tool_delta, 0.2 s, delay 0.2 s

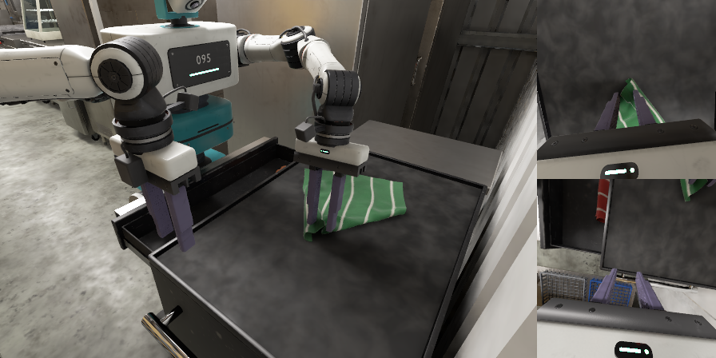R -150 330 360, 4 100 3, 80 -1 -60, 44. L 109 392 469, -5 98 -18, -81 7 59, 32. Base. Camera 1382, 0 53 85, 100 0 0

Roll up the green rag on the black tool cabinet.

R508506500500500492500 L496506468500496490507
